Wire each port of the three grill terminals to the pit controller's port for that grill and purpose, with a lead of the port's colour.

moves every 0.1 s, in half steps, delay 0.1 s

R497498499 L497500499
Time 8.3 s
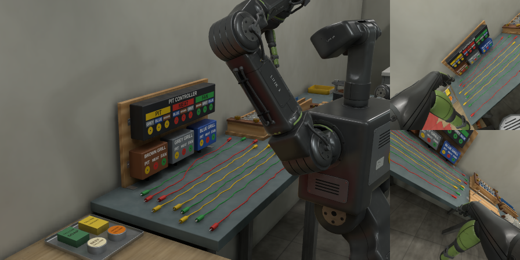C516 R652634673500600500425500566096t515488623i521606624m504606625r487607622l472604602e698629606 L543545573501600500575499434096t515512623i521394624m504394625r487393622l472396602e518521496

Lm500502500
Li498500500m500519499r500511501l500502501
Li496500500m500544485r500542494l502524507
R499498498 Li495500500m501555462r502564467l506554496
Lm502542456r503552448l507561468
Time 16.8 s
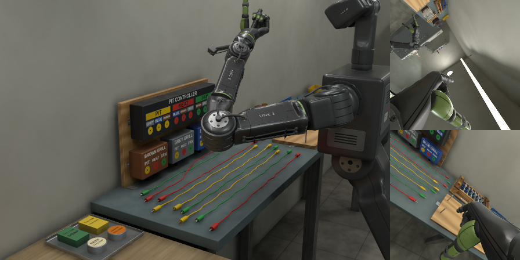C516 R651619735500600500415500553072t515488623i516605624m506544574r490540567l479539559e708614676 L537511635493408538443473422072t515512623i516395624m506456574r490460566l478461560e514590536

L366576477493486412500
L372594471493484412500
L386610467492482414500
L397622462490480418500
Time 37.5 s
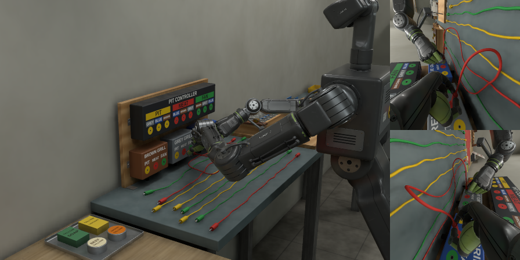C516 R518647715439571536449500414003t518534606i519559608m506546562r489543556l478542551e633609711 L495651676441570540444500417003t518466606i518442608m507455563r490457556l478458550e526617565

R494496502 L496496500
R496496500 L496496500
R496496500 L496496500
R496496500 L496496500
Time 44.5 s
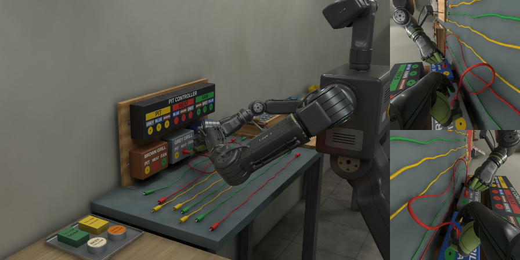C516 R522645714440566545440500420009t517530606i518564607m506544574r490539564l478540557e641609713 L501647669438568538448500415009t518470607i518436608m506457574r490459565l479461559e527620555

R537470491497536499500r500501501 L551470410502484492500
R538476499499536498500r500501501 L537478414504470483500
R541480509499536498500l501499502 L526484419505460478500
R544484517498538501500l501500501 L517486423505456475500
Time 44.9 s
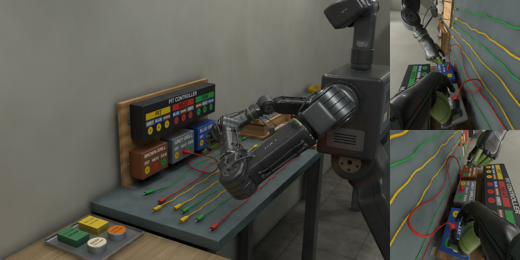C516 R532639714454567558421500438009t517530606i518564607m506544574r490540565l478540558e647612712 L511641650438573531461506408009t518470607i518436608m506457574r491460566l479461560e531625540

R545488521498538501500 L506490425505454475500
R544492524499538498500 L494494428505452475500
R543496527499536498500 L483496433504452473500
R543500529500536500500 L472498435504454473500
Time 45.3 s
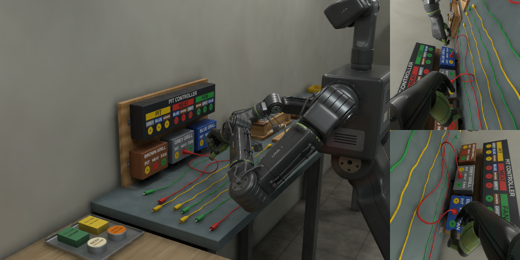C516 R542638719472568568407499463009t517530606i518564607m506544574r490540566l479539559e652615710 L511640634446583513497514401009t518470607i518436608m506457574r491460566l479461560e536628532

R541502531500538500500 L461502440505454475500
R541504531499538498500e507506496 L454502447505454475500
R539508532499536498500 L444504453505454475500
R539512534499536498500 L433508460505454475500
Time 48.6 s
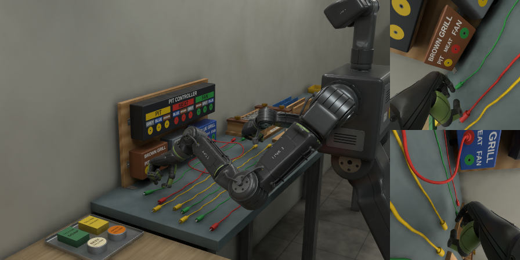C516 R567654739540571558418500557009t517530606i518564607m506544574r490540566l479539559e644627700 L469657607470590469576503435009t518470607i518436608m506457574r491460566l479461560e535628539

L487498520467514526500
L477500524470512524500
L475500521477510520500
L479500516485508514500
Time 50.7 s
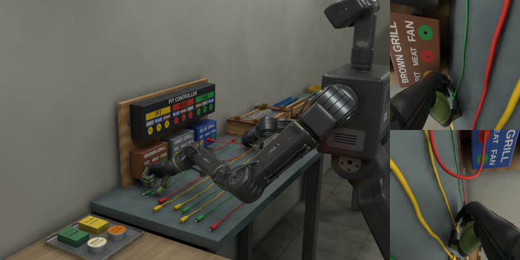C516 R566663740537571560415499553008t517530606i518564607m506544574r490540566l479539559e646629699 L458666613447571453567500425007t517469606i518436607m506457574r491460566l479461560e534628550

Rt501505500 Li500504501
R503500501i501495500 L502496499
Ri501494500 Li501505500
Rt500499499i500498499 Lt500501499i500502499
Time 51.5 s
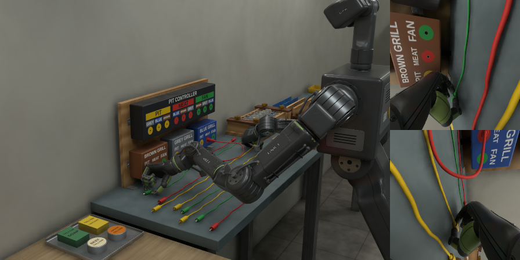C516 R566663741537571560415499553002t518534605i518559607m506544572r491540564l479540557e646629699 L458666613447571453567500426002t518466606i518441607m506457572r491460564l479461558e534628549

Rt501509496i502491496m500500497r499500497l501501498 L500496500m500500497r499500497l501499497
R503492498m500500497l501501498 L500488500m500500497
R503482498t501510496i501490495m500500497r500500497l500501498e498490511 L504478500m500500497r500500497
R500460496502492499500t501508496i501491496m500500497l500500498 L513462499500502500500m500500497r500499497l500500498
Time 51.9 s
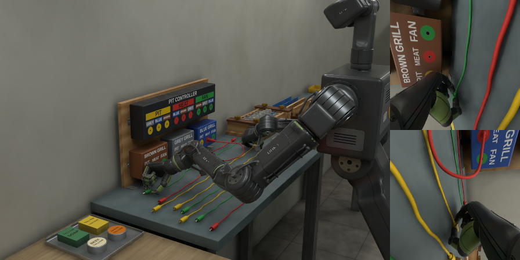C516 R567661741537571560415500553002t518534606i519559608m506544568r490540560l479541555e647628700 L459664613448571453567500426002t518466606i519441608m506457568r490460561l479460554e533628549

R497444488502482499500t501505498i501494498m500500497r500501497l500500498 L523444499500508500500t500495498i500505498m500500497l500500498
R489436472500466500500t500504498i501495498m500500497l500500498 L540444500500524500500t500494497m500500497r500499497l500500498e491486453
R477434458498452501500m500500497l500501498 L559456500500542500500t500496498i501504498m500499498l500499498
R465444442498446501500t500505498m500501498r500501498 L570464505500550500500r500499498
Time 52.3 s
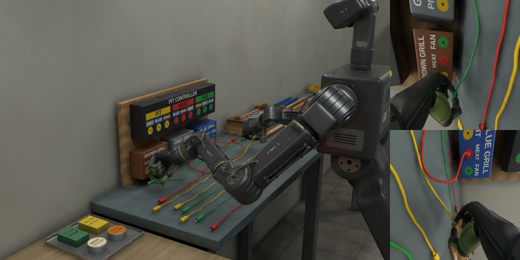C516 R564650737525570566407500535002t518534606i519558608m507544565r490541558l478541552e650624703 L465655614442571460557500418002t518466606i518441608m506457564r490459558l479460552e532626544

R454456429500444500500t501506497i501494496 L574470512500552500500t500495498i501505497m500499499
R447468422500444500500t501507497i501493496r500501499 L571478521500552500500t501494497i501506497m500499499r499499499l500499500
R441478419497444499500t501508496i502492495r499501499 L563482528500552500500t501492497i501507496r499499499
R435488421498444501500t501509495i502491495 L553486537499550498500t501491496i502508496l500499500
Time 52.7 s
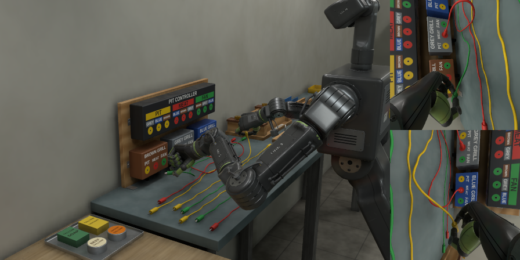C516 R550641720492571570401500488003t518534606i518558608m506545563r490542556l478541551e650619707 L481648619430570489516501401003t518466606i519441608m506455563r490458556l478458551e532622527

R430496421498444501500t501510495i502490495 L543490544499550498500i502509495
R428500430498444501500 L528494551500552500500
R425504439498444501500 L515498557500554500500t501490496i501510495
R424512456498444501500i501490494 L497500559500552500500
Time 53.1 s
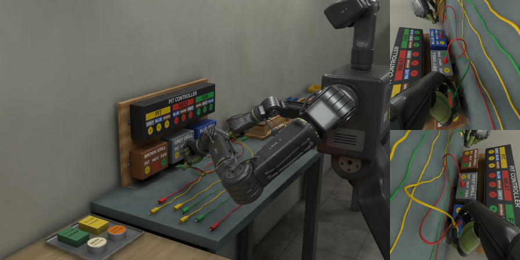C516 R532641704463571560415500448003t518534606i519558608m506545563r489543556l478541551e642617708 L488647632431571516477500403003t518466606i520441608m506455563r490457556l478458551e528616527

R425516472500444500500 L483502559500550500500
R434516493500452500500 L472502552502540499500
R446514509498462501500 L468502542502528499500
R460510516498472501500 L471504533500516500500
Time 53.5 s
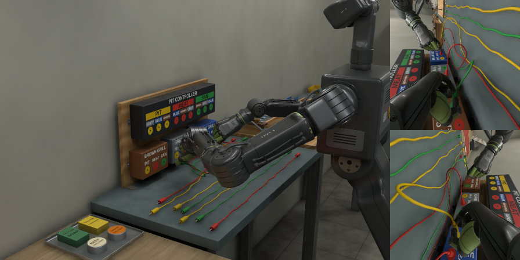C516 R518644700446571545437501423003t518534606i518558608m506545563r489543556l478541551e634612710 L483648643438571534452500413002t518465606i519441608m506455563r490457556l478458551e522609533

R475506516499480503500 L477502524501506502500t500493497i500507496
R491502508t501509496i502492495 L489502512t501496498i500505497
R498498501t500506497i501495497m500501499r500501500
Rt500505498
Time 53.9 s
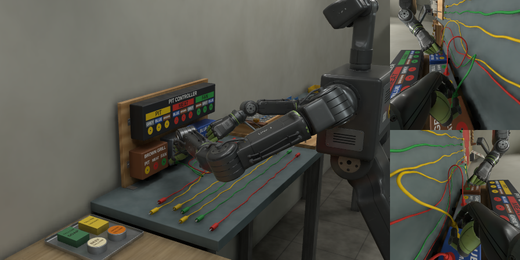C516 R513646702440571537447500415003t518534606i518558608m506545563r489543556l478541551e628609710 L479649648440570538447500415003t518466607i518441608m506455563r490457556l478458551e520607539

Lt500495498
hold
Rm500499501
R501500502500498500500 L499500498
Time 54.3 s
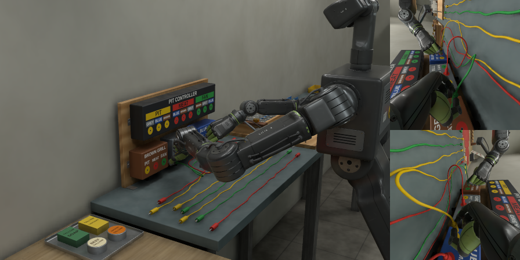C516 R513646702440571537447500415003t517534606i518558608m506546562r490543556l478542551e628609710 L479649647440570538447500415003t518466607i519441608m506455563r490457556l478458551e520607539

R500502507500496500500 L492502498500502500500
R498504511 L487502499
R498504511500496500500 L487502499500502500500
R498504511 L490502499
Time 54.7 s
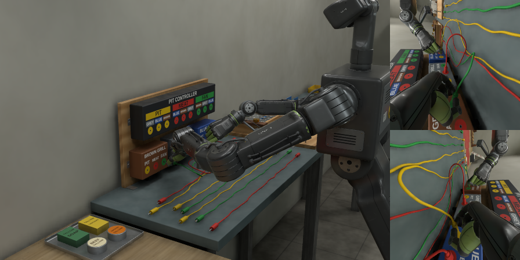C516 R512647704439571536449500414003t517534606i518558608m506545563r490543556l478542551e627609709 L476650647440571538446500416003t518466607i519441608m506455563r490457556l478458551e520608541

R497500507 L494500502
R495498503 L497498502
R494496502 L497498502
R497498502 L495498503
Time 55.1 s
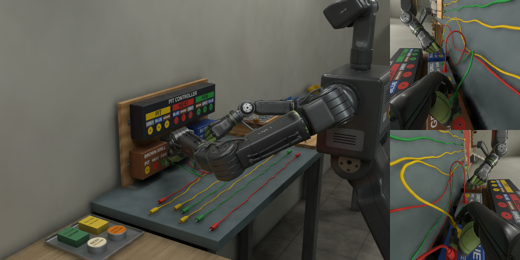C516 R510647705439571535450499413003t517534606i518558608m506545563r490543556l478542551e626610709 L475651648441571538446500416003t518466607i519441608m506455563r490457556l478458551e520608542

R497496502 L494496502
Lt500494497
L497496502t500493497i501506497
R501498502 Lt500492496i501508496
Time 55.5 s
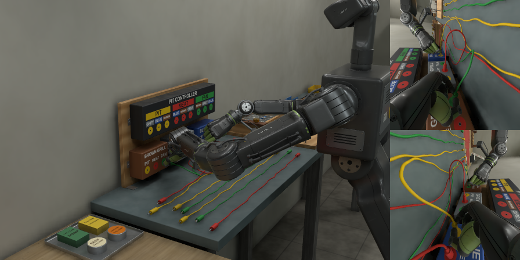C516 R510647706439571535450500413003t517534606i518558608m506545563r490543556l478542551e625609709 L474651648441571538446500416003t518466606i519441608m506455563r490457556l478458551e520608543

Lt500491496
Lt500490495i501509495
Rt501508496i501492496r500500501 Lt501484491i503515491m500500501r500500501
R498498501t502513493i503488493m500500501 L496496500t502477485i505521485
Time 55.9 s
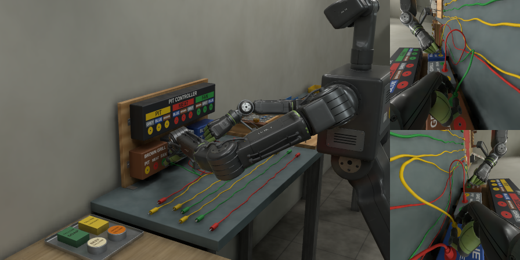C516 R510647706439571535450499413003t517534606i518558608m506545563r490543556l478542551e625609709 L474651648441571538446500416003t518466606i518441608m506455563r490457556l478458551e520608543

R497498502t502517490i503484490 L494496502i505522485
R496498505t502519489i503482488m500501500 L492496503m500500499r500499499
R492498503t502517491i499484490r500500499 L489496505t502476485
R489498505503500501500t503519489i501482487m500500499 L489496505
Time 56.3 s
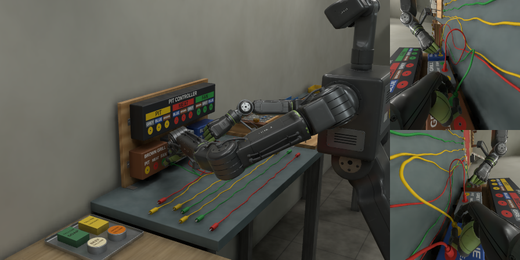C516 R510647706439571535450499413002t517534606i520558608m506545564r490543557l478541551e624609708 L474651648441571538446500416003t519466606i519441608m506455563r490457556l478458551e520608543

R489496509t504521487i504480485 L487496506
R488498510t503523485i504478483 L484496505
R489498509 L484494505
Ri504478484 L489496505
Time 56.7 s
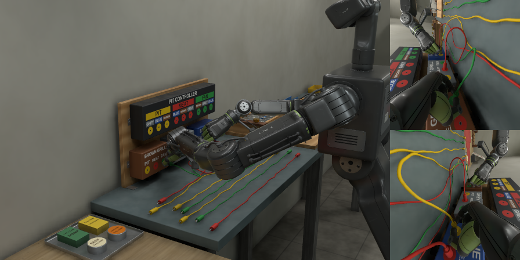C516 R508647707439571535450500413003t519534606i519558608m506545563r490543556l478541551e622609708 L473651649441571538446500416002t519465607i519441608m506455563r490457556l478458551e520608545

hold
hold
hold
hold
R500498504t500513493i501488493 L501498497t500487493i502512494
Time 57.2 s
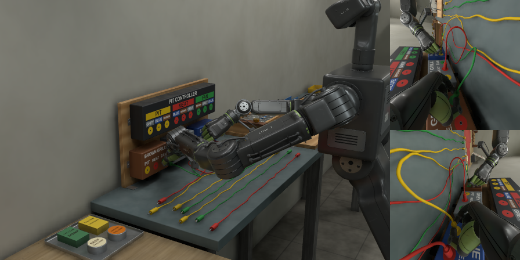C516 R508647707439571535450500413003t519534606i519558608m506545563r490543556l478541551e622609708 L473651649441571538446500416002t519465607i519441608m506455563r490457556l478458551e520608545

R507498500t499500500i500499500 L508498495t500500499i500501500
Rt500498500i500502500 L508498495500500500500t500502500i500498500
R508498497t500496501i500503500 L508498495t501504500i500497499
R512498492502502503500t501497500i501502500 L515498493501498502500i500497500
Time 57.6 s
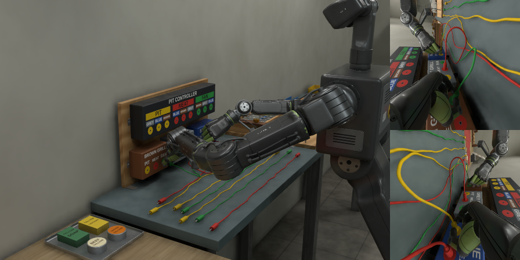C516 R508647707439570536450500413005t519533607i518560608m506545563r490543556l478541551e624609708 L473651649441571538446500416005t519467607i518439608m506455563r490457556l478458551e520608543

R518500488503502505500 L520498490502498503500i500499500
R522500486504504507500t501498500 L521500489502498503500t499500500i500499500m500501504r500502503l501502502
R519498485504504507500t499500500i500502500m500499502r500499502l500499501 L520502490502498503500m500501506r500501503l500501503e502498484
R511498491i499502500m500499506r500498503 L513500494r500502507l501502506
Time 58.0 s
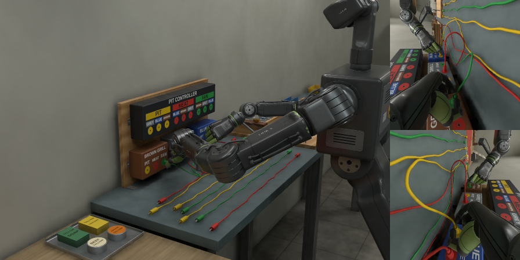C516 R512647704437566540447501415008t520530607i519561608m506545563r490543557l478541551e629611709 L477651647438569538447500415007t519469607i518438608m506456566r490458558l478459553e520608539

Ri499501500r500499503l501498505 Lt499500499m500500506r500500504l500501504
Rt499501500m500500506r500499506 Lm500500506
R501496497m500500506r500499505l500499503 Lt499500500r500500502l500500502
Rr500500504l500500502
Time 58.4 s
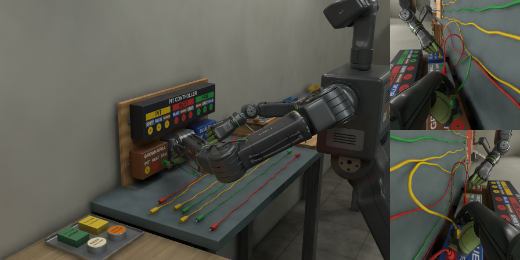C516 R512648704437566540447501415007t518531607i518562608m507544571r490541563l479539556e629611709 L477652646438569538447500415007t518469606i518438608m506456573r490459563l478460557e520608539

Rr500500502l500500502 Lm500500501r500500502
Rr500500502 Lr500500502l501500501
R503498501t499505500i500495500m500500501r500499502l501500503 Lt500495500i500505500r500501502l501501501
R504500502 L500496496
R504500502t500504500i501495500 Li500505500
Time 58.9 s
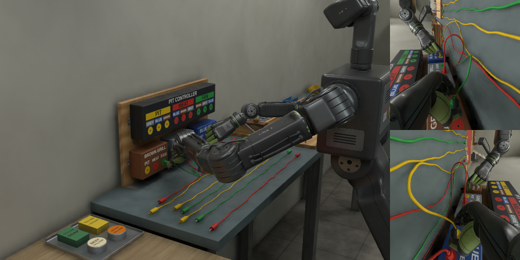C516 R512647704437566540447501415005t518532607i518561608m507544574r490541565l478539558e629611709 L477651646438569538447500415006t517468607i518438608m506456574r490459565l479461559e520608539

Ri500495500 L502496496i501505500
Rt500501500i500495500 L503498501t500499500i501505500
R498496497t500496500i501495500 L502498503t500504500i501505500
R494496499t500499498i500498498l500500499 L500496507t500502499i500501499
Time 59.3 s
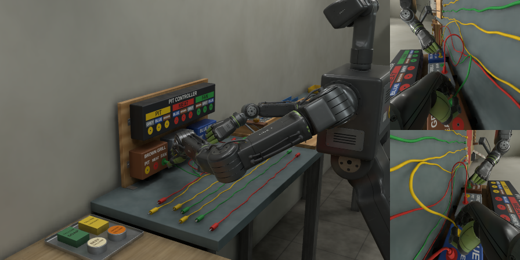C516 R513648704437566540447501415000t517536607i519555609m507544574r490540566l479539560e629611709 L477651646438569539447500415000t518464607i519445608m506456574r490460566l479461559e520608538

R491496504t500505497i501495496m500500497r500501498l500500498 L493496507t500497498i500504498m500500499r500500499l500499499
R491498508t501509496i501493495r500500497l501500497 L490496507t501492496i501506496m500500497r500500497l500500497
R489496509m500500497r500500497 L487496506l501500497
R486496511m500500497r500500497l501501497 L484496508t500492497m500500497r500500497l501499497
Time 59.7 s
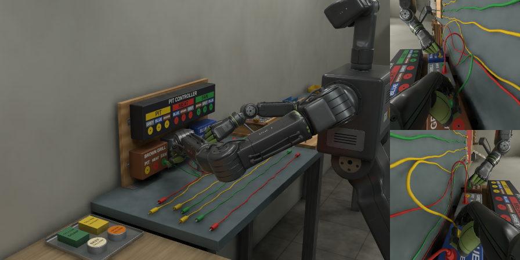C516 R512648705437567540448501415000t518535605i519554607m507544572r490540564l479539558e628611709 L477651647438569538447500415000t519465606i519446607m506456572r490460564l479461557e520608540

R483496514m500500497r500500497 L479496511m500500497r500500497l501499498
R480498517m500500497r500500497l500500498 L474496512m500500497l500500498
R478498521m500500497r500500497l500500498 L473498513m500500497r500500497l500500498
R478496521 L476500511501498502500
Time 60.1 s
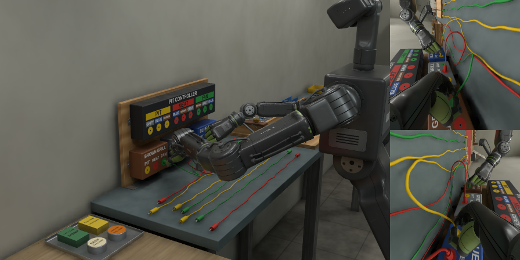C516 R511648705437567539448501415000t520535605i519554606m507544568r490540561l479540555e626611708 L476651648439569539447500415000t520465605i519446606m506456568r490460561l479460555e520608542

Ri501493498m500500497r500501497l500501498 L475500509m500500497r500499497l500499498
R481500519501502502500
R485498517m500500497l500501498
Lm500499498r500499498l500499499
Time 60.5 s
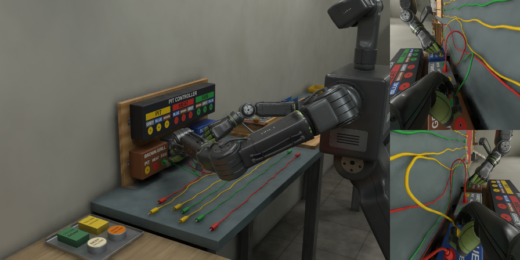C516 R510647705436566539448501415000t521535605i519554606m507544565r490541558l479541552e625611708 L476651648438569539447500415000t520465605i519446606m506456565r490459558l478460552e520608543

R490498514t498507497i501494498r500501500 L482502505t498493498i500506499m500500499r500499499
R502498506t498502499i500501500m500500504r500500503l501499503 L492502498t498498500i500500501m500500503r500500502l500500502
R513498501t497497501i499507501m499501508r500499504l500499504 L503502491t498503502i499493502m500499505r500501506l500501503
R520498494t498494502i499509501m499500508r500499508l500498507 L513502487t498505502i499491501m500500509l501502506
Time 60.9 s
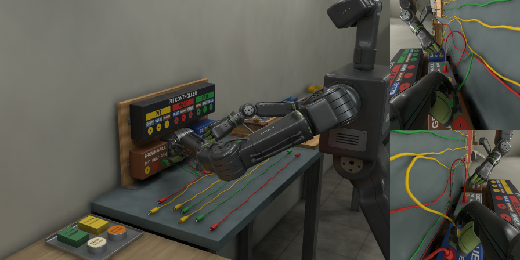C516 R510647705436566540447501415000t519536605i519555607m507544566r490541559l479540553e627611709 L476651648438568539447500415000t519464605i519445606m506456566r490459558l478459553e520608540

R528490484499506498500t499494501i499509501m500501504 L526492481499494498500t498507502i498490501
R535474477499516498500t499497500i499505501m500500502e526492511 L537472476499484498500t499503500i499495500m500501504r500500502l500501504
R552460481500528496500i500501500m500500502 L542460458497470499500i500499500m500500502r500500502l500500502
R569454493498542494500i500499500m500499503 L545456437496456498500i500501500r500500502l500500502
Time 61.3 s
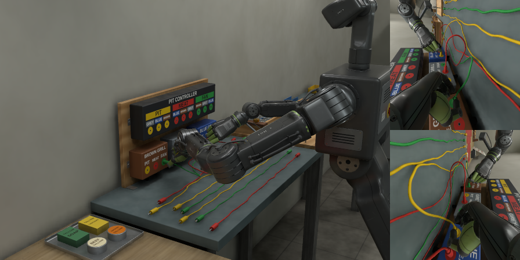C516 R516644703441567545440502420009t517530606i518565608m506544572r490540566l478539559e634610711 L480648643435569532455500411009t517470607i518435608m506456573r490459563l479461558e521608533

R584458512498552494500m500500502 L538458416498446497500r500500502
R594466535500558493500m500500501 L531466397498444497500
R599478550500558493500 L523476385496444498500
R604488561500556493500 L516488380494444499500
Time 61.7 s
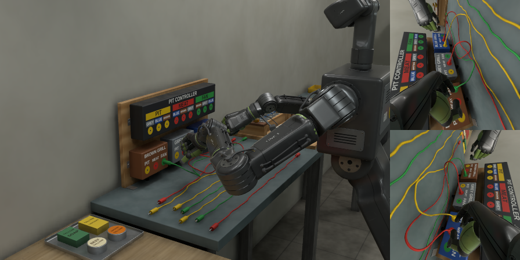C516 R534637707462569562417504445009t517530606i518564608m506544574r490540566l478539559e643611712 L488641626430571508487498401009t517470606i518436608m507456574r490459565l479461560e526611523

R604498569499554491500 L511498376496446498500
R601506575499554491500 L507506374495448496500
R598514577499554491500 L503514376493446497500
R596522579499556491500 L500524379493444497500e521480455
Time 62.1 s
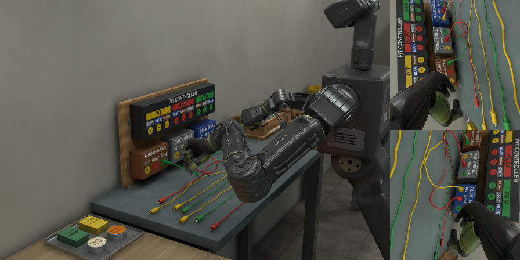C516 R557636722493571570402508482009t517530606i518564608m506544574r490540566l478539559e657609713 L490639598434572478527496404009t517470606i518436608m507456574r490459566l479461560e532609510

R587532575499558491500 L497534388495444496500
R574542567499558491500 L496544402495444496500
R558548553500554493500 L495550422495446496500
R537548535500546493500 L495550448495452496500
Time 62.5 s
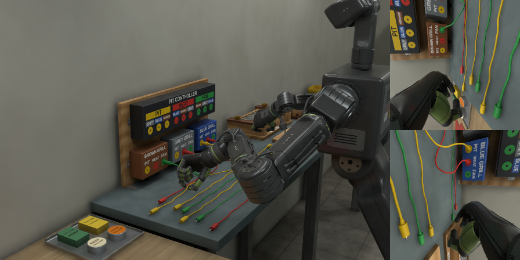C516 R579644739530571564405514530009t517530606i518564608m506544574r490540566l478539559e663609712 L490647571453572449567492426009t517470606i518436608m507456574r490459566l479461560e538608502

R519542521500536493500 L498544471495462496500
R507534510501526494500 L499534487496474498500
R504520502501516497500e479512497 L500522496497486499500
R502508499 L502510499499494498500
